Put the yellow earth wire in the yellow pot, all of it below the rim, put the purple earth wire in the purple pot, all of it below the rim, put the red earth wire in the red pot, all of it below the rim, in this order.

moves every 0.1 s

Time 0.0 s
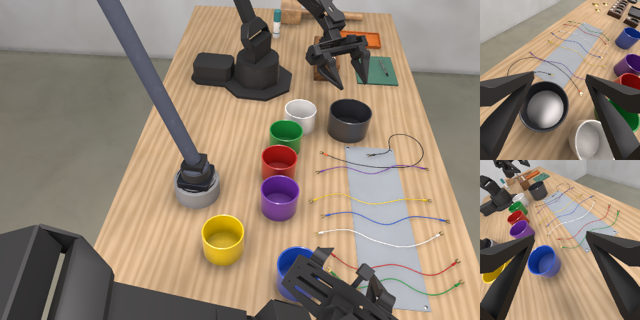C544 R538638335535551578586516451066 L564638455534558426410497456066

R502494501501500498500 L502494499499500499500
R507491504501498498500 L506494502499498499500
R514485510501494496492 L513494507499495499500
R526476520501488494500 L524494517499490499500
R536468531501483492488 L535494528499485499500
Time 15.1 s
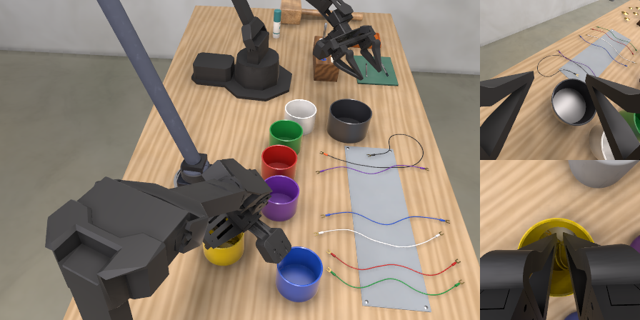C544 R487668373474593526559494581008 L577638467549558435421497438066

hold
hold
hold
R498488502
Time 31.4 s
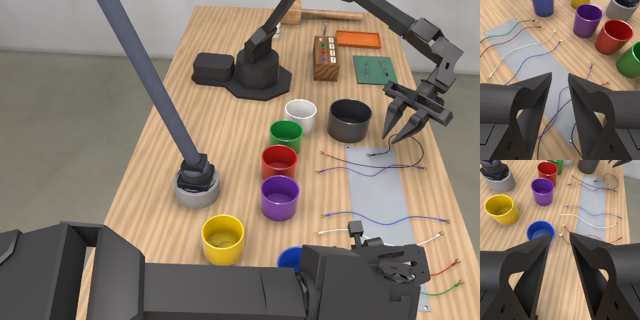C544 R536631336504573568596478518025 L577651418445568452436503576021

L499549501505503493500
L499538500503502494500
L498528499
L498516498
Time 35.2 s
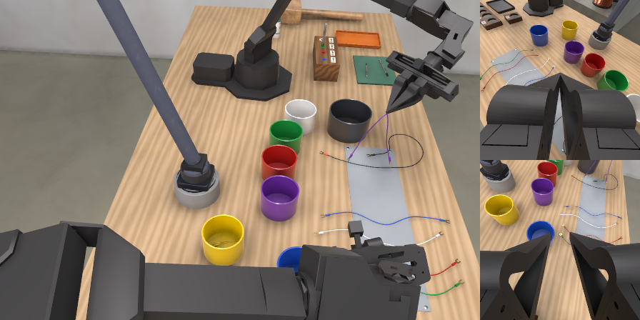C544 R536631336504573568596478518025 L572628416436559450438499578000

L502480500496499497500
L502481500
hold
hold
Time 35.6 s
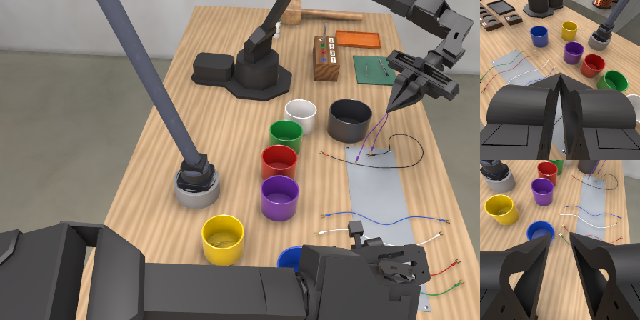C544 R536631336504573568596478518025 L572628416436558450438499578000

hold
hold
L496480498
L490479495
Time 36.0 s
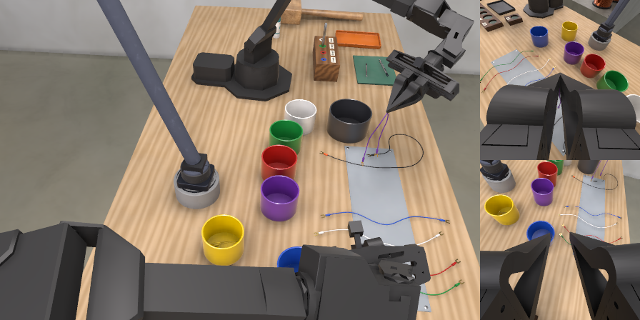C544 R536631336504573568596478518025 L572628416436558450438500578000

L480477492
L468476487
L457474482498501497500
L449472478
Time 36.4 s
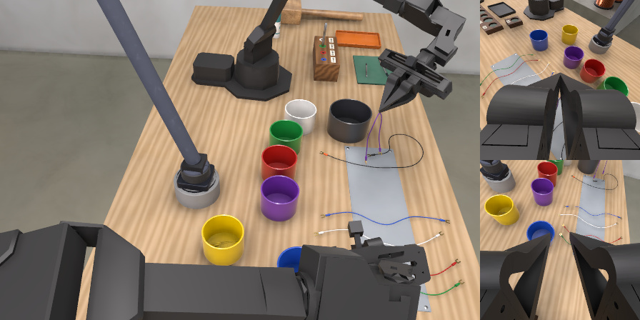C544 R536631336504573568596478518025 L565625413437559449437500578000

L441471475
L435472474497501497500
L431475474497501497500
L430479474497501497500
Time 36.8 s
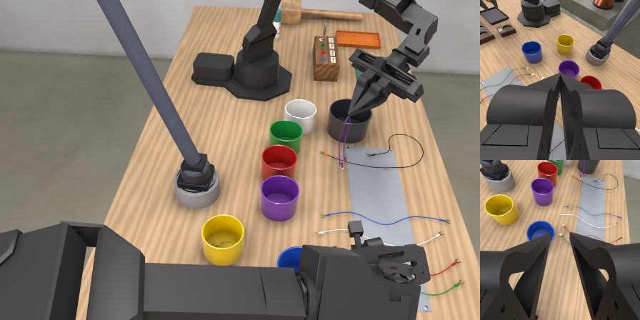C544 R536631336504573568596478518025 L547621404438560450438500578000

L434483477
L440487479497501498500
L449489482
L457489484497500498500
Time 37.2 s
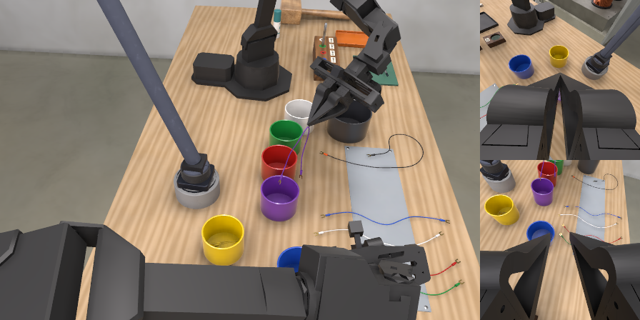C544 R536631336504573568596478518025 L530621398438561451439501579000

L467488488
L475486492
L485485496
hold
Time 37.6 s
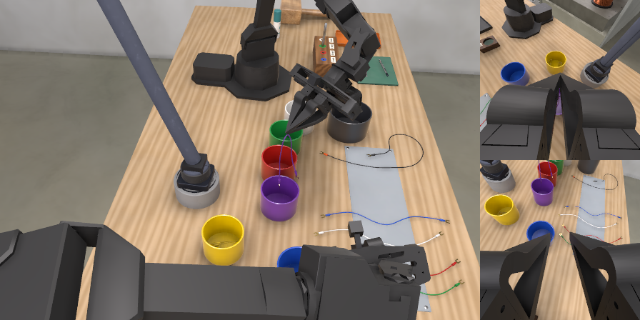C544 R536631336504573568596478518025 L519622393438562452439501579000

hold
hold
hold
hold
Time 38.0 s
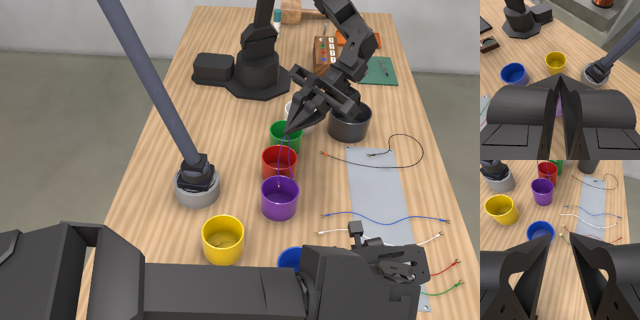C544 R536631336504573568596478518025 L519622393438562452439501579000

hold
hold
hold
hold
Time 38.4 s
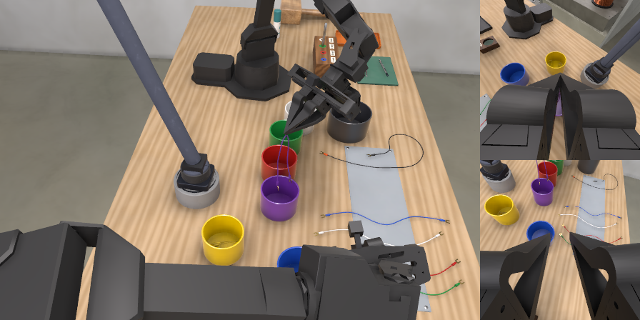C544 R536631336504573568596478518025 L519622393438562452439501579000

hold
hold
hold
hold
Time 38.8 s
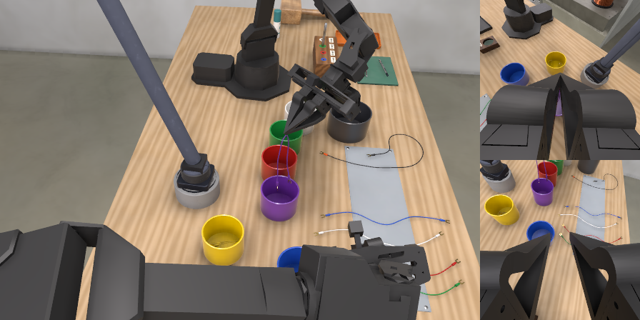C544 R536631336504573568596478518025 L519622393438562452439501579000

hold
L498488501499500497500
L498493502500500495500
L498501502503500491500
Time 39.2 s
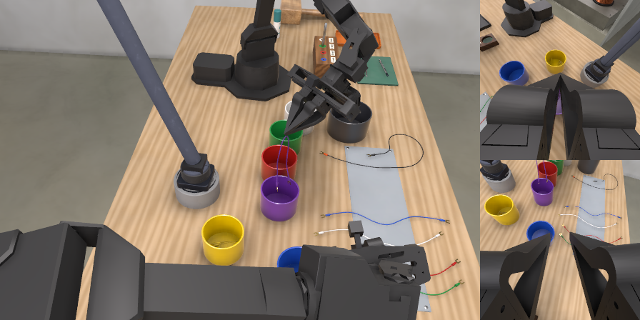C544 R536631336504573568596478518025 L519623394439564453439500579000

L497507501505500488500
L494513498508500485500
L490515492509501483500
L485518486511501481500
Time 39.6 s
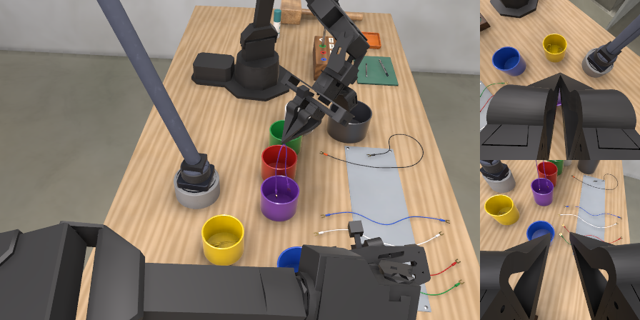C544 R536631336504573568596478518025 L518630394449576460439500579000

L482519482511502480500
L482519480511501480500
L485518481510501481500
L496519489507501485500
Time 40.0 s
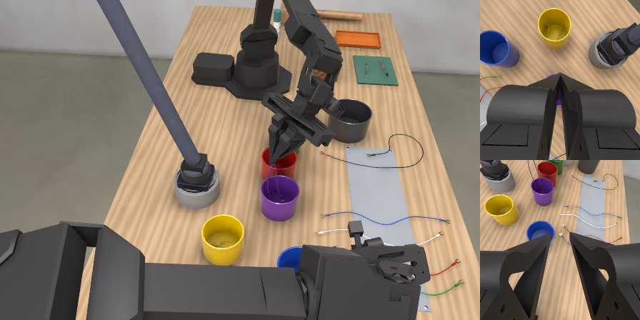C544 R536631336504573568596478518025 L513639389466590473439501580000

L508519498504501490500
L519518507
L526518513
L531519518
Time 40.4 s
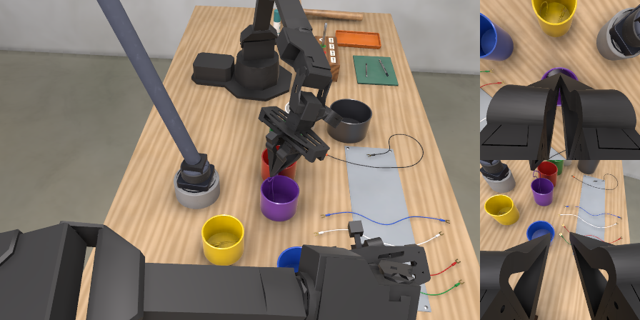C544 R536631336504573568596478518025 L514646390473594479441502581000

L531516519498499499500
L524513515
L514512508
L499512497
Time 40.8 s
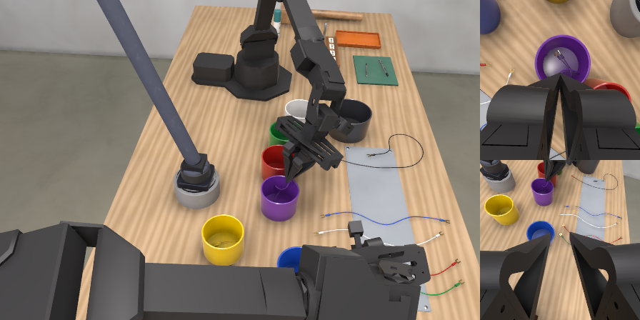C544 R536631336504573568596478518025 L523658396474595480440500580000

L487513487
L481518483
L477523483
L480519484
